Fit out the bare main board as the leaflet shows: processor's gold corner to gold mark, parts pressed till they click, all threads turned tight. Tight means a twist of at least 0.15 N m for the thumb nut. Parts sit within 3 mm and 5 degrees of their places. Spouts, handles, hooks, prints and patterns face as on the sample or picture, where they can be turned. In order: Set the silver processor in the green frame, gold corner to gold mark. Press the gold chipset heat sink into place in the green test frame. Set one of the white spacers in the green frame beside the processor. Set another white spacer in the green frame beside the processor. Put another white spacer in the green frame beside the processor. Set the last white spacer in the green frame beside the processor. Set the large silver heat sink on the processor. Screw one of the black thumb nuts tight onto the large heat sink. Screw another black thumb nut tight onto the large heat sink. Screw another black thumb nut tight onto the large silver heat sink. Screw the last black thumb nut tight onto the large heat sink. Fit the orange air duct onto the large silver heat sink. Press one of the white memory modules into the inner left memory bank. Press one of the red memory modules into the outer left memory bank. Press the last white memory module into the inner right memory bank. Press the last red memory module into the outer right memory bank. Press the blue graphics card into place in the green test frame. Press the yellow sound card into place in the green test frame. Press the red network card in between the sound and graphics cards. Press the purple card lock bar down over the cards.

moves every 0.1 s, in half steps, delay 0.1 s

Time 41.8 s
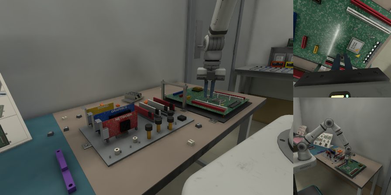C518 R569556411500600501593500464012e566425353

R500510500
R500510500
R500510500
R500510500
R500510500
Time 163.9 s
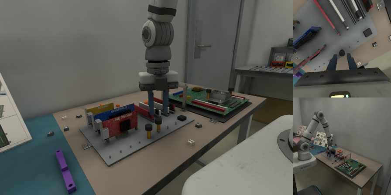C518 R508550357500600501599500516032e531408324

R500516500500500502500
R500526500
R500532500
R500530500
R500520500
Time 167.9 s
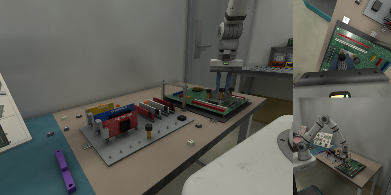C518 R578546400500600501407500537022e570415342

hold
hold
R500500500
R500502500
R500504500
R500504500
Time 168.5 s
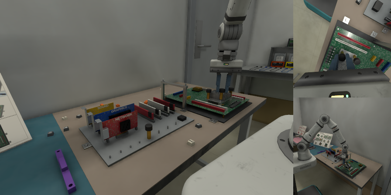C518 R578547400500600501407500537022e570415343

R500506500
R500506500
R500508498
R500508498
R500506500
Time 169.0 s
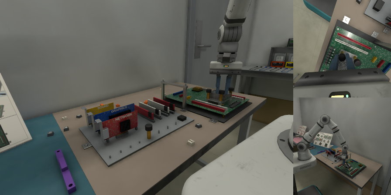C518 R578548400500600501407500537022e570416344

hold
R502504498498500500500
hold
hold
R502504498498550500500
R502504498498600500500
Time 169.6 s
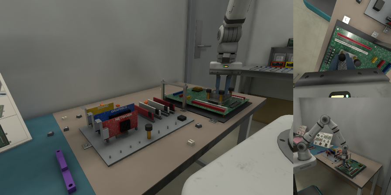C518 R578549400500600501409500541022e570416344

R502504498498618500500
R502504498498620500500
R502504498498622500500
R502504498500622500500
R502504498500622500500
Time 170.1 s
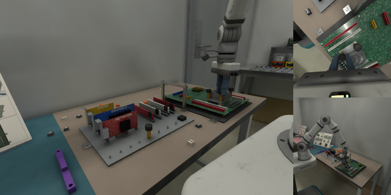C518 R578549400500600501494499600022e570416344

R502504498498622500500
R502504498498622500500
R503504496500622500500
R503504496498622500500
R503504496498622500500
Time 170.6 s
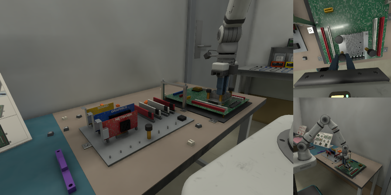C518 R578549400500600501581499558022e570416344

R501504496498622500500
R501504496498622500500
R501504496498620500500
R501504496498620500500
R501504496498622500500
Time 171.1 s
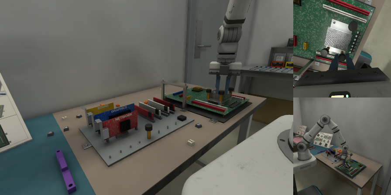C518 R578549400500600501588500452022e570416344

R501504496498622500500
R501504496498622500500
R500504498498622500500
R500504498498622500500
R500504498498622500500
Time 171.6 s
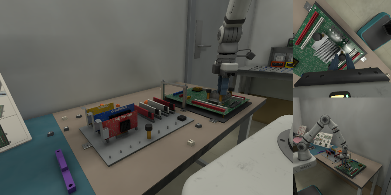C518 R578549400500600501484501401022e571416344

R500504498498622500500
R500504498498622500500
R500504498500622500500
R500504498498614500510
R500504498498572500508
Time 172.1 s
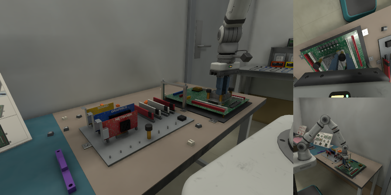C518 R578549400500600501404500471022e571416344

R500504500500526500500
R500500500
R500498500500492500500
R500498500500450500500
R500500500500406500500
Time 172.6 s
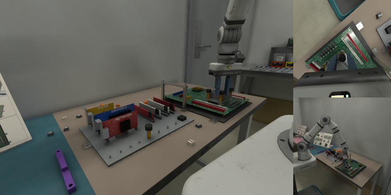C518 R578549400500600500401500485030e571417345

R500500500500384500500
R500500500500380500500
R500500500500378502500
R500500500500378502500
R500500500500380500500
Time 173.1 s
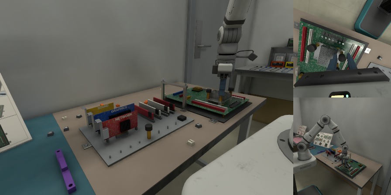C518 R578549400500600500466500406030e570417345

R500498500500380500500
R500498500500380500500
R502500500500380502500
R500500500500378502500
R500500500500378500500
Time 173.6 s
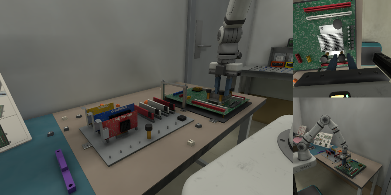C518 R578549400500600500570500429030e571417345

R500500500500380500500
R500500498500380500500
R500500500500380500500
R500500500500380500500
R500500500500380500500
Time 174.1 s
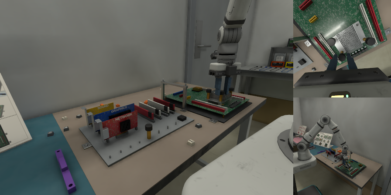C518 R578549400500600501598500522030e571417345

R500500500500378500500
R500498500500378500500
R500500500500380500500
R500500500500380502500
R500500498500380502500
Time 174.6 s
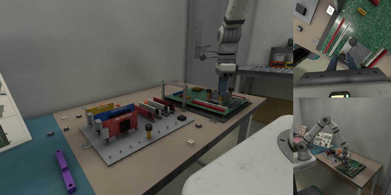C518 R578549400500600501511499599030e570417345

R500500500500380500500
R500500500500380500500
R500500500500378500500
R500498500500386500470
R500498500500430500500
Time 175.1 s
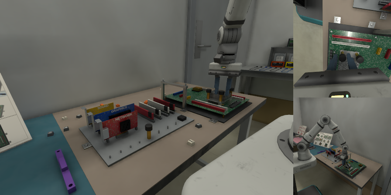C518 R578549400500600500422500562030e571417345

R500500500500474500500
hold
hold
hold
R502500498500552500500
R502500498500602500500
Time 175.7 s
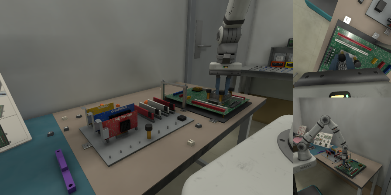C518 R578549400501600500406500534022e570417345

R502500498500620500500
R502500498500622500500
R502500498500622500500
R502500498500622498500
R502500498500622498500
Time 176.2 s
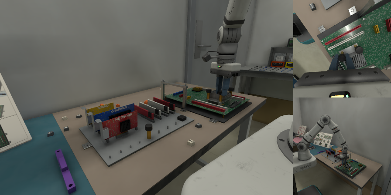C518 R578549400500600500481500598022e571417345

R502500498500622498500
R503500496500622498500
R503500496498622498500
R503500496498622498500
R503500496498624498500
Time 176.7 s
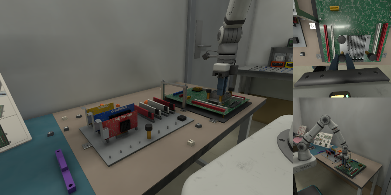C518 R578549400499600501580500560022e571417345

R503500496498624498500
R501500496498622498500
R501500496498622500500
R501500496498622500500
R501500496498622500500
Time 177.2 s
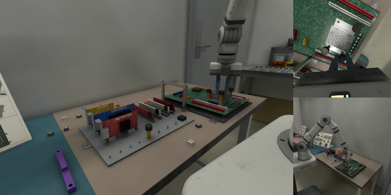C518 R578549400500600502588501453022e571417344

R501500496498622500500
R501500496498622500500
R501500496498622500500
R500500498498622502500
R500500498498622502500
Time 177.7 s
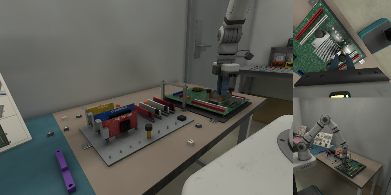C518 R578549400501600502496502400022e570417344

R500500498498622502500
R500500498498622502500
R500500498498622502500
R500500498500612502510
R500500498500570502508
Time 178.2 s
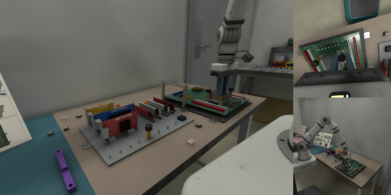C518 R578549400501600501408501462022e570417345

R500500500500526502500
hold
R500500500500492500500
R500500500500450500500
R500500500500404500500
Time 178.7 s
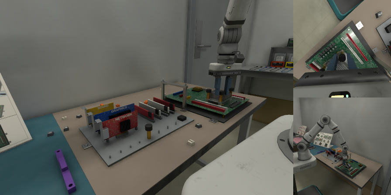C518 R578549400500600501401500490030e571417345

R500500500500384500500
R500500500500380500500
R500498500500380502500
R500498500500380502500
R500500500500378500500
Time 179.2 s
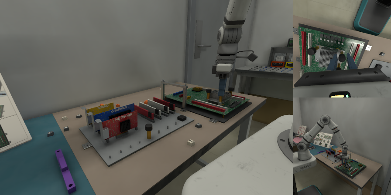C518 R578549400500600501456501410030e571417345

R500500500500378500500
R500500500500380500500
R500500500500380500500
R500500498500380500500
R500500498500380500500
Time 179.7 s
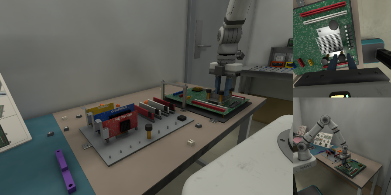C518 R578549400500600501552501415030e571417345

R500500500500378500500
R500500500500378500500
R500500500500380500500
R500498500498380500500
R500498500498380500500
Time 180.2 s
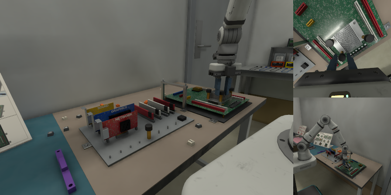C518 R578550400500600501598500522030e571417345

R500500500500380502500
R500500500500378502500
R500500500500378500500
R500500500500380500500
R500500500500380500500
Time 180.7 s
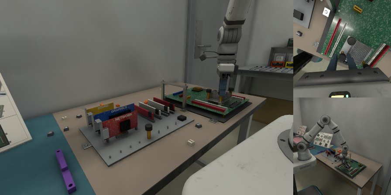C518 R578549400500600500522500598030e570417345

R502500500502380502500
R500498500500380502500
R500498500500380500500
R500500500500386500470
R500500500500428500500
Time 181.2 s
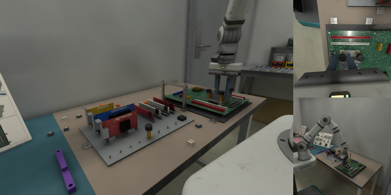C518 R578549400500600500422500563030e571417345

hold
hold
R502500498500500500500
hold
hold
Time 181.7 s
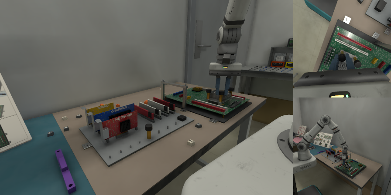C518 R578549400500600500406500535022e570417345

hold
R502500498500550500500
R502500498500600500500
R502500498500620500500
R502500498500622500500
R502500498500624498500
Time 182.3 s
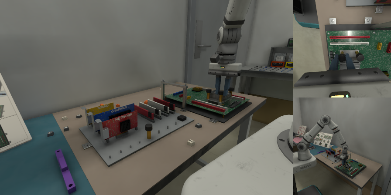C518 R578549400500600500431500573022e571417345

R502500498500624498500
R502500498500624498500
R502500498500622498500
R502500498498622498500
R503500496498624498500
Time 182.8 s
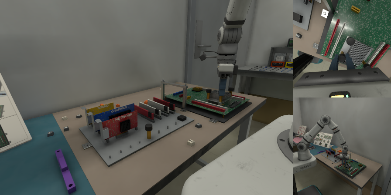C518 R578550400499600501546500589022e571417345

R503500496498622498500
R503500496498622498500
R503500496498622498500
R501500496498622500500
R501500496498622500500
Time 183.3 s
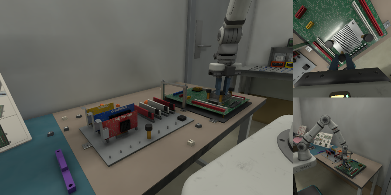C518 R578550400500600502600500496022e571417345

R501500496498622500500
R501500496498620500500
R501500496498620500500
R501500496498622500500
R500500498498622502500
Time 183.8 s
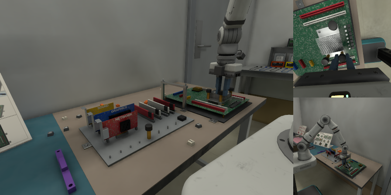C518 R578550400500600502540501408022e571417345

R500500498498622502500
R500500498498622502500
R500500498498622502500
R500500498500620502500
R500500498500620502500
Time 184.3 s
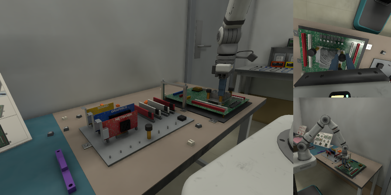C518 R578550400501600501434501425022e570417345

R500500498500612502510
R500500498500572502508
hold
R500500500500504500500
R500500500500492500500
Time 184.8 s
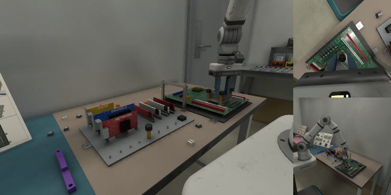C518 R578550400500600501400500492030e571417345

R500498500500450500500
R500498500500404500500
R500500500500384500500
R500500500500380502500
R500500500500378502500
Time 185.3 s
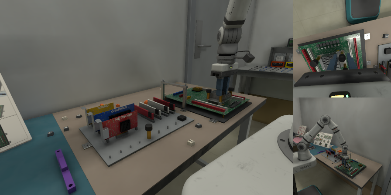C518 R578550400501600501421501439030e571417345

R500500500500380500500
R500500500500380500500
R500500500500380500500
R500500500500380502500
R500498500500378502500
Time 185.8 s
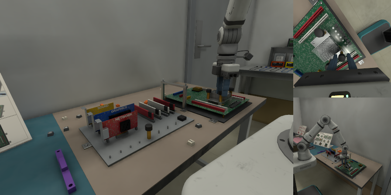C518 R578550400500600501521500402030e571417345

R500498500500378500500
R500500500500380500500
R500500500500380500500
R500500500500380500500
R500500500500380500500
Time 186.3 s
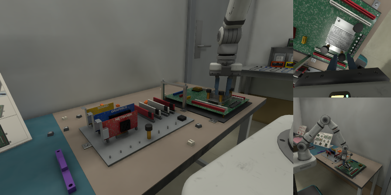C518 R578550400500600500594500466030e571417345

R500500500500378500500
R500500500500378502500
R500498500500380502500
R500500500500380500500
R500500500500380500500
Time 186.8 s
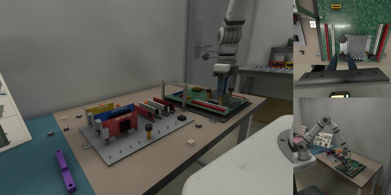C518 R578550400500600500563500578030e571417345

R500500500500380500500
R502498500500378500500
R500500498500378500500
R500500500500380502500
R500500500500380502500
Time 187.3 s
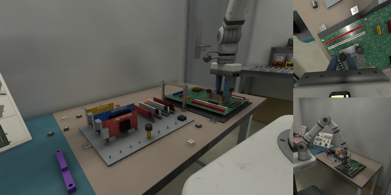C518 R578550400500600500456500590030e571417345

R500500500502388500470
R500498500502430500500
R500498500500474500500
hold
hold
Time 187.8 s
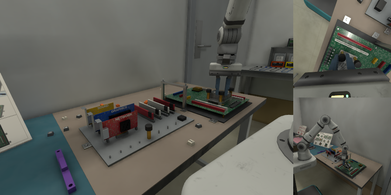C518 R578550400500600501406500535023e571417345

hold
R502500498500550500500
R502500498500600500500
R502500498500620500500
R502500498500622500500
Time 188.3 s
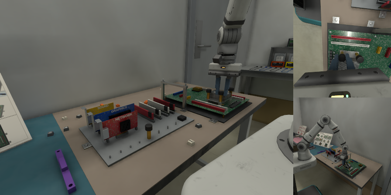C518 R578550400500600501431499573022e571417345

R502500498500624500500
R502500498500624500500
R502500498498624500500
R502500498498622500500
R503500496498622500500
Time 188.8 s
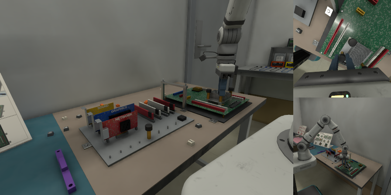C518 R578550400500600501536499593022e571417345

R503500496498622500500
R503500496498624500500
R503500496498624500500
R503500496498622500500
R501500496498622500500
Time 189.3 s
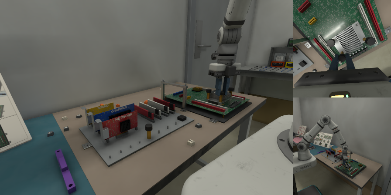C518 R578550400500600501600500507022e571417345

R501500496498624500500
R501500496498624500500
R501500496498622500500
R501500496498622500500
R501500496498622500500
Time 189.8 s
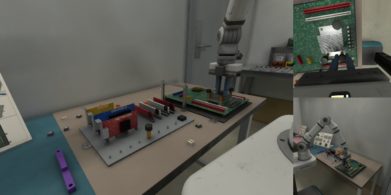C518 R578550400500600501550501413022e571417345

R501500496498622500500
R500500498498622500500
R500500498498622500500
R500500498498622500500
R500500498500620500500
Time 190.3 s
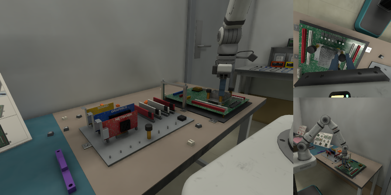C518 R578550400500600501443501418022e571417345

R500500498500620500500
R500500498500612500510
R500500498500572500508
hold
R500500500500504500500
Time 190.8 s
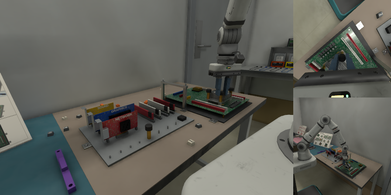C518 R578550400500600501400500492027e571417345

R500500502500492500500
R500500500500450500500
R500498500500406500500
R500498500500386500500
R500500500500382500500
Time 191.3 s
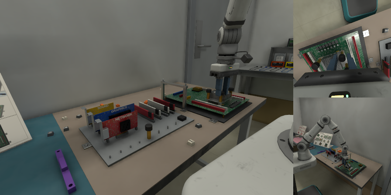C518 R578550400500600501414501448030e571417345

R500500500500382502500
R500500500500382502500
R500500500500382500500
R500500500500382500500
R500500500500382500500
